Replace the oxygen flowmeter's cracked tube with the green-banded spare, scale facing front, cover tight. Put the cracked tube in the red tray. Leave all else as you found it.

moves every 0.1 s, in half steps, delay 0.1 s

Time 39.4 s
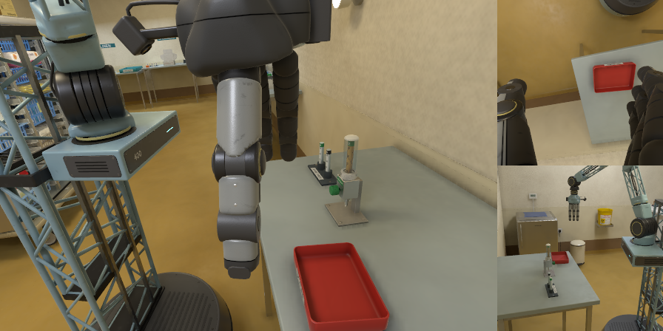C525 R498532308500600500514500599152t500408676i530590678m500590678r470590678e422413380

hold
Ri500503499r500503499
Ri500513494r500513494
Ri500520490r500520490
Ri500528482r500528482
Ri500522485r500522485
Ri500515489r500515489
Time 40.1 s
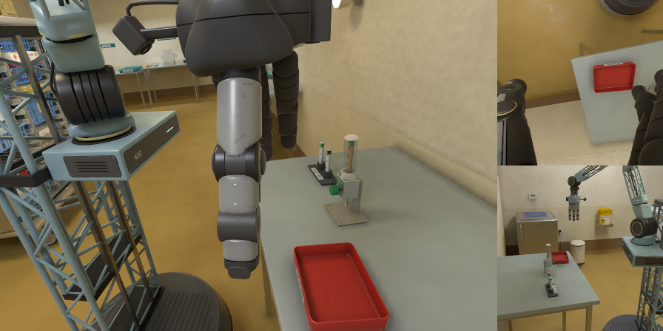C525 R498532308500600500514500599152t500407676i530614666m500590678r470614666e422413380

Ri500507494r500507494
hold
Ri500501499r500501499
R508502513500508500500t500504500m500497500
R520504531500518500500t500507500m500493500
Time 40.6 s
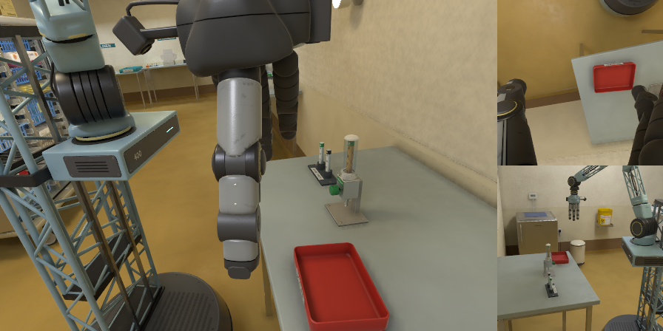C525 R499533309500600500516500599152t500408676i530622660m500589678r470622660e423413380

R534508556500530500500t500510500m500490500
R545510576500542500500t500511500m500490500
R552510587500550500500t500510499m500490499
R555512591500552500500t500508499m500490499
R555512591500552500500t500506499m500489499
